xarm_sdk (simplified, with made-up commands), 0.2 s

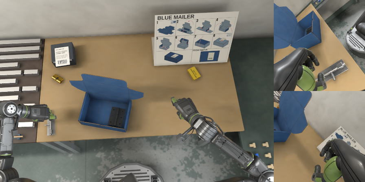R 424 -238 185, 28 13 -95, 86 41 31, 15, tips 17 26 107, 17 68 108, 6 43 74, -10 40 66, -21 39 60. L 436 395 57, 0 0 -100, -8 100 0, 12, tips 17 -28 106, 18 -66 108, 6 -44 74, -10 -40 66, -22 -39 59. Base. Camera 108 -43 1290, 35 -2 -94, -5 -100 0
right.set_servo_cartesian([424.4, -238.1, 184.5, 162.1, 0.2, 115.3])
right.set_gripper_position(130)
right.move_thumb(17.4, 26.1, 106.6)
right.move_index(17.1, 67.9, 107.8)
right.move_middle(6.4, 43.5, 74.4)
right.move_ring(-10.2, 40.1, 66.1)
right.move_little(-21.1, 39.0, 59.5)
left.set_servo_cartesian([435.7, 394.6, 57.3, -179.8, 0.2, -175.5])
left.set_gripper_position(108)
left.move_thumb(17.2, -27.8, 106.0)
left.move_index(17.5, -66.4, 108.0)
left.move_middle(6.2, -43.5, 74.4)
left.move_ring(-10.1, -39.8, 65.7)
left.move_little(-21.6, -38.7, 59.4)
base.move(0.0, 0.0, 0.0)

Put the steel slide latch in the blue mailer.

right.move_index(17.0, 67.7, 107.6)
right.move_middle(6.4, 43.5, 74.5)
right.move_ring(-10.2, 40.7, 65.9)
right.move_little(-20.8, 39.0, 59.6)
left.set_servo_cartesian([437.6, 393.3, 42.8, -179.8, 0.1, -176.0])
left.set_gripper_position(110)
left.move_thumb(17.0, -28.3, 105.3)
left.move_index(17.1, -66.5, 107.2)
left.move_middle(6.2, -43.6, 74.5)
left.move_ring(-10.2, -39.8, 65.4)
left.move_little(-21.1, -38.7, 60.2)
base.move(-0.2, 0.2, 0.0)
